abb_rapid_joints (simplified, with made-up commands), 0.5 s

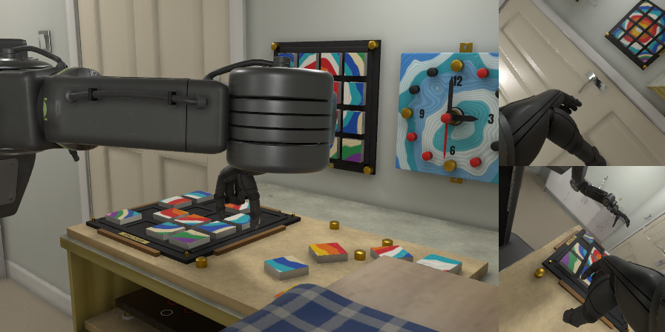R joints 89 75 -95 116 118 -62 -57, 404 -228 83, 1 1 -100, 0 100 1, 38, tips 13 4 105, 13 74 105, 5 36 62, -8 33 53, -18 33 49. L joints -21 53 22 128 21 -32 37, 499 379 130, 71 0 -71, -71 0 -71, 81, tips 13 10 103, 18 -89 104, 3 -90 105, -11 -90 102, -24 -88 86. Torso joints 629. Base. Camera -187 -801 344, 72 66 -21, 68 -74 -1
T_ROB_R: MoveAbsJ [89.5,74.6,-94.9,116.5,118.0,-61.8,-57.4], v10, fine, tool0;
T_ROB_R: g_MoveTo 38.4;
T_ROB_R: Set_thumb [12.8,4.4,104.6];
T_ROB_R: Set_index [12.7,74.4,105.4];
T_ROB_R: Set_middle [5.5,36.4,61.9];
T_ROB_R: Set_ring [-8.3,33.5,53.4];
T_ROB_R: Set_little [-17.8,32.9,49.0];
T_ROB_L: MoveAbsJ [-21.4,52.7,21.8,128.3,21.1,-31.9,36.8], v10, fine, tool0;
T_ROB_L: g_MoveTo 80.6;
T_ROB_L: Set_thumb [12.7,10.3,103.3];
T_ROB_L: Set_index [17.7,-89.0,104.2];
T_ROB_L: Set_middle [3.3,-89.5,105.2];
T_ROB_L: Set_ring [-10.5,-90.1,102.1];
T_ROB_L: Set_little [-23.6,-87.9,85.7];
Set_torso [629.2];
Set_base [0.0,0.0,0.0];

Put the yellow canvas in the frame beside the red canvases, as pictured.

T_ROB_R: MoveAbsJ [86.8,93.6,-92.2,111.5,124.5,-75.8,-79.3], v300, fine, tool0;
T_ROB_R: g_MoveTo 38.1;
T_ROB_R: Set_thumb [12.7,4.4,104.6];
T_ROB_R: Set_index [12.7,74.6,105.4];
T_ROB_R: Set_middle [5.5,36.5,62.2];
T_ROB_R: Set_ring [-8.3,33.4,54.7];
T_ROB_R: Set_little [-17.9,33.1,50.2];
T_ROB_L: MoveAbsJ [-21.3,52.7,21.7,128.2,21.0,-31.9,36.8], v10, fine, tool0;
